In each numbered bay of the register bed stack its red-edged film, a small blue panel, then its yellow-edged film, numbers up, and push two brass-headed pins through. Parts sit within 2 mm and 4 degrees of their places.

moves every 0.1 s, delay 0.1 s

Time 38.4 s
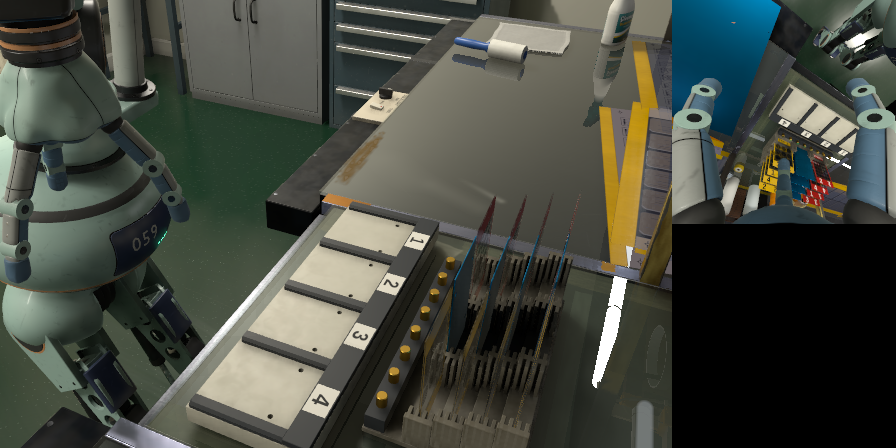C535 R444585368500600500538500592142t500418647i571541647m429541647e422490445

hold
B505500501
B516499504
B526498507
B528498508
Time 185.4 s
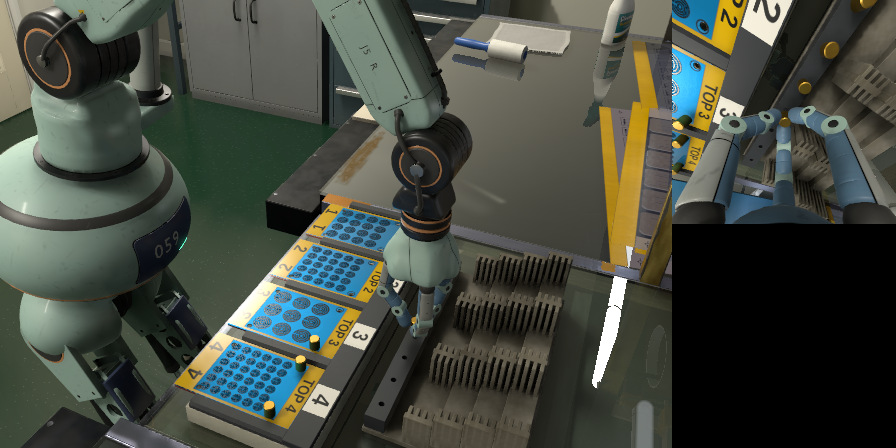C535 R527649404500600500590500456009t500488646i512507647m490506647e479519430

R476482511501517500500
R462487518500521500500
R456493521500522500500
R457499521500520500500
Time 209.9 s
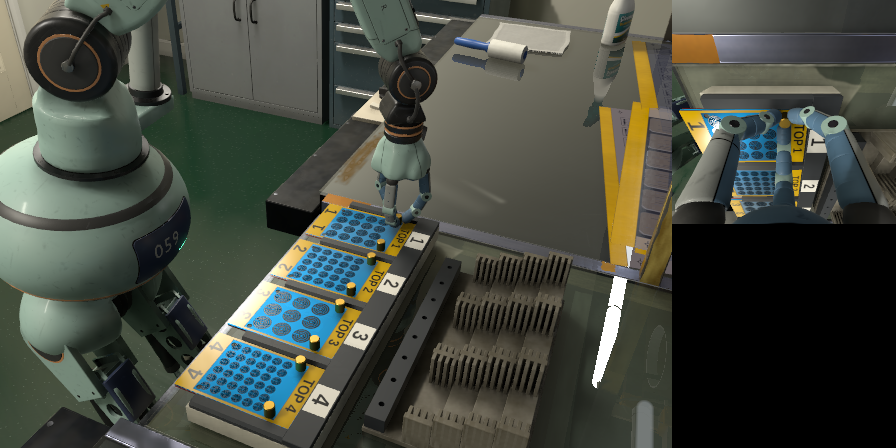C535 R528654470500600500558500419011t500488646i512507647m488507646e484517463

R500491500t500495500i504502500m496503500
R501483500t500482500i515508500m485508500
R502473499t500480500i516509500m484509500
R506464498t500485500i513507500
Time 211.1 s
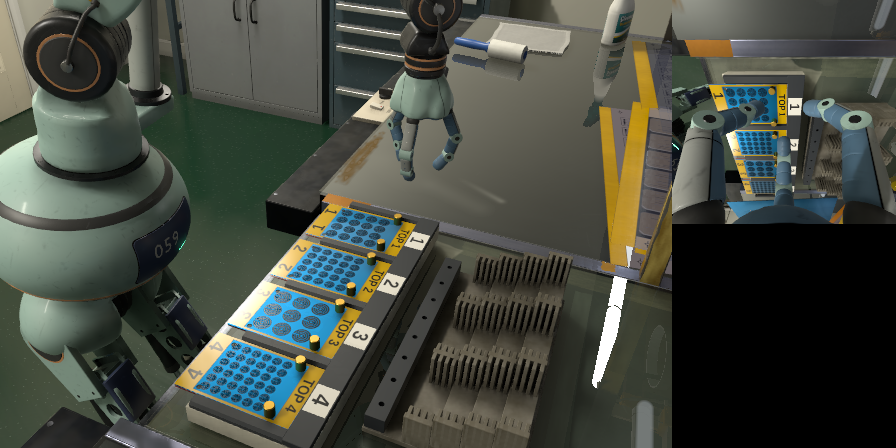C535 R533627468500600500558500419052t500466647i529517647m471517646e471505461

hold
hold
hold
hold
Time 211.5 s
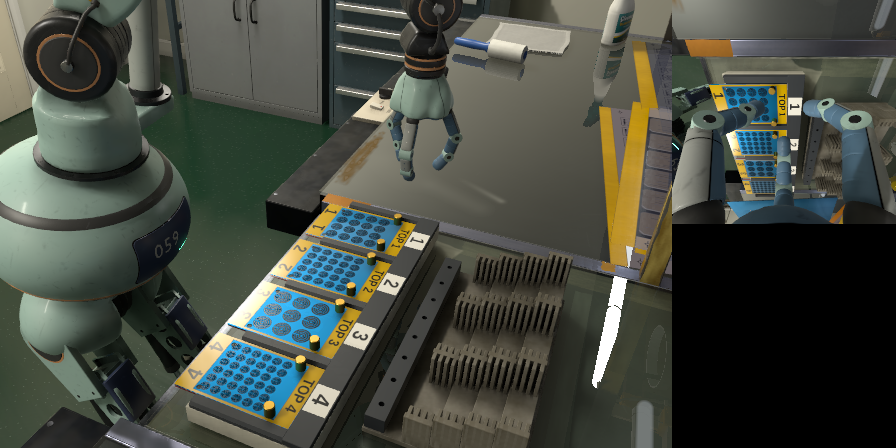C535 R533627468500600500558500419052t500466647i529517647m471517646e471505461

hold
hold
hold
hold
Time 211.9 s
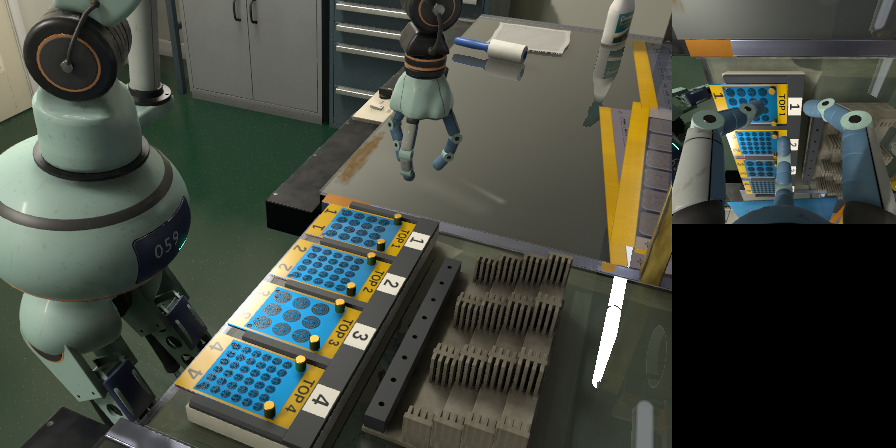C535 R533627468500600500558500419052t500466647i529517647m471517646e471505461

done
